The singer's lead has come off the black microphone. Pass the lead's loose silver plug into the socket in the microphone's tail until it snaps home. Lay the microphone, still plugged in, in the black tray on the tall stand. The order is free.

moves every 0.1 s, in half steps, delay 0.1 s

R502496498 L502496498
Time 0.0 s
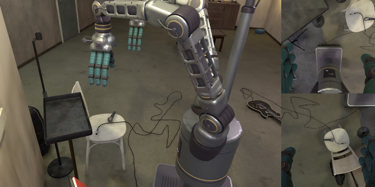C531 R497637676500600500480500402202t500381732i537616735m500616735r463616735e591551615 L452635533500600500519500598202t500620732i537383734m500383734r463383734e541547465

Li500497499r500497499
Li500483493r500483493
Li500472487r500472487
Li500463478r500463478
hold
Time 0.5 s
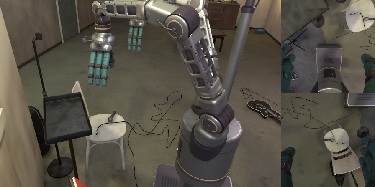C531 R497637676501600499480500402202t500381732i537616735m500616735r463616735e591552615 L452635533500600500519500598202t500620732i537361725m500383734r463361725e541547466

Li500480485r500480485
hold
hold
R501498496 Lt500499500m500501500
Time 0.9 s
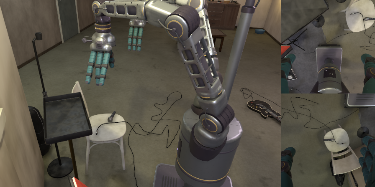C531 R497637676501600499480500402202t500381732i537616735m500616735r463616735e591552615 L452635533500600500519500598202t500620732i537337708m500383734r463337708e541547466

R497508492500504500500t500506500i500494500m500494500r500494500 L504498497500504500500t500494500m500506500
R490524487500508500500t500511500i500489500m500489500r500489500 L508498497500510500500t500488500m500512500
R479552481500514502500t500511500i500489500m500489500r500489500 L510500500500520500500t500489500m500512500
R470574476500520502500t500509499i500489499m500489499r500489499 L512500502500528500500t500491500m500511500
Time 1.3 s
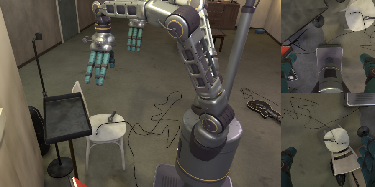C531 R496640675501600499476499403190t500389732i537607735m500607735r463607735e590552615 L452635533500600499523501597189t500611732i537335706m500393735r463335706e542547465

R463590471498524502500t500507499i500489499m500489499r500489499 L515500504500532500500t500493500m500511500
R459594468498524502500t500506500i500489500m500489500r500489500 L517500504500534500500t500494500m500511500
R458596466499524504500t500507500i500488500m500488500r500488500 L517498504502534500500t500494499m500511499
R461596467501526504500t500508500i500487500m500487500r500487500 L516498502502534500500t500493499m500511500
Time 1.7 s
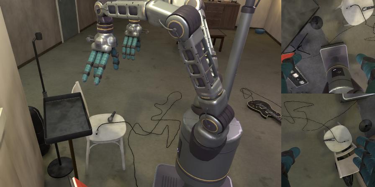C531 R488659670500600498460499408168t500398732i537594734m500594734r463594734e584555617 L455635534500600499546501589167t500602733i537335706m500407735r463335706e542546463

R461596467501526504500t500508500i500488500m500488500r500488500 L516498502500534500500t500492499m500512500
R459596468499524504500t500509499i500488500m500488500r500488500 L517500504500534500500t500491500m500513500
R459596468499524504500t500509499i500487500m500487500r500487500 L517500504500534500500t500491500m500512500
R459598468499526504500t500510500i500488500m500488500r500488500 L517500504500534500500t500491500m500512500
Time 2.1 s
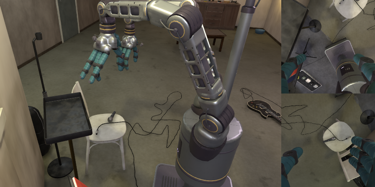C531 R479680664499600498444498417142t500408732i537578734m500578734r463578734e575559619 L458636535500600500566500575142t500593732i537335706m500422734r463335706e543546462

R459596468499526506500t500511500i500488500m500488500r500488500 L517498504500534500500t500491500m500512500
R461596467499524506500t500512500i500488500m500488500r500488500 L516498502500534500500t500490500m500512500
R461596467501524506500t500512500i500488500m500488500r500488500 L516500502500534498500t500490500m500512500
R458596466501526504500t500512500i500488500m500488500r500488500 L516500502500534498500t500489500m500512500
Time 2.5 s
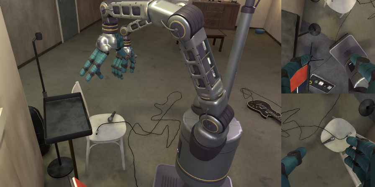C531 R471700658498600498430497429115t500420732i537563734m500563734r463563734e565565620 L461636536499600500583501556118t500582732i537335706m500436734r463335706e544545460

R459596468501526504500t500511500i500488500m500488500r500488500 L517500504500534500500t500489500m500512500
R457596468499524504500t500512500i500488500m500488500r500488500 L517500504500534500500t500490500m500512495
R459596470499524506500t500512500i500488500m500488500r500488500 L517500504500532500500t500490500m500512488
R461598469501526506500t500512500i500488500m500488500r500488500 L516498502500532500500t500488500m500511482
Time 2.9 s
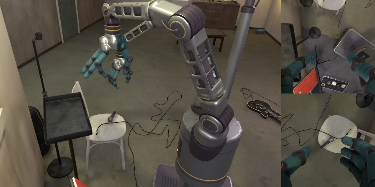C531 R463718653497600498419496441091t500432732i537550734m500550734r463550734e555572621 L463637538499600500593501536094t500572732i537335706m500449733r463335706e544545459

R461598467501526506500t500512500i500488500m500488500r500488500 L517498504500534500500t500488500m500512482
R458596466501526506500t500512500i500489500m500489500r500489500 L517498504500534500500t500488500m500511488
R459596470501526504500t500512500i500495500m500495500r500495500 L515500504500534498500t500488497m500509494
R457596468501526504500t500512500i500496500m500496500r500496500 L517500504500534498500t500488490m500502498
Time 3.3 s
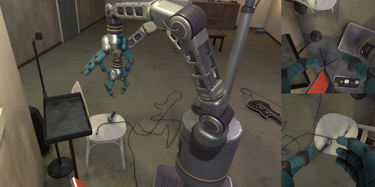C531 R454741647495600498409495460059t500447732i537534735m500534734r463534734e539585619 L467637539499600500600501509061t500557732i537335706m500467711r463335706e545545458

R457596468501524506500t500512500 L514502502500534500500t500488485m500503500
R459596468501524506500t500512500 L517500504500534500500t500489481
R461596467501526506500t500502500i500498500m500498500r500498500 L517498504500534500500t500488484m500502500
R459596470501526506500t500508498i500495499m500495499r500495499 L517498504500534500500t500491491
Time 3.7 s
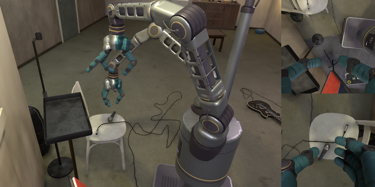C531 R445761641495600499403494477043t500461732i537532734m500532734r463532734e527599616 L469638540499600500599501484041t500540714i537335706m500471711r463335706e545545457

R457594470501524506500t500504500i500500501m500500501r500500501 L516500502500534500500t500493497
R456590474501522506500t500507498i500498499m500498499r500498499 L516500502500534498500t500503506i500501501m500503499r500501501
R456584476501518506500t500500501i500502500m500502500r500502500 L517500504500534498500t500502505i500504504m500510496r500504504
R456580478501514506500t500500501 L517500504500534500500t500503499i500501500m500499500r500501500
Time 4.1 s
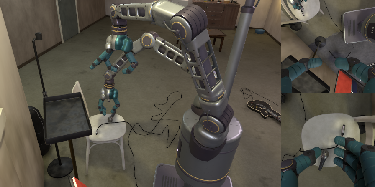C531 R437781636493600499400493494035t500466731i537530734m500530734r463530734e516615612 L472639541500600500592501460034t500535710i537336707m500473710r463336707e545545456

R457574480501510506500 L516500502500534500500t500495496i500499499m500497501r500499499
R455568483501508504500 L516498502500534500500
R453562485503506504500 L517498504500534500500
R454558489 L517500504500532500500
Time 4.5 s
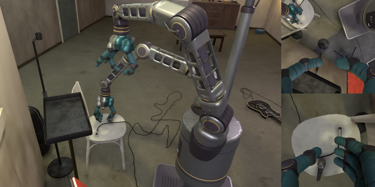C531 R429795633493600499400493501038t500465732i537531734m500531734r463531734e511628609 L475639542499600501581501441032t500533708i537336706m500472710r463336706e546545455

R460552490 L515498504500530500500
R467542495501500506500 L512498502500526500500
R475528494 L510498500500518500500
R484514498 L508498499500510500500
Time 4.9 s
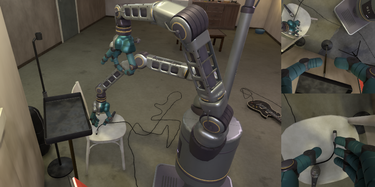C531 R420807631493600500400493502038t500465732i537531734m500531734r463531734e506647606 L477640544499600501564501423031t500532708i537335706m500472710r463335706e546545454

R493504497 L506498497500504500500
hold
hold
hold
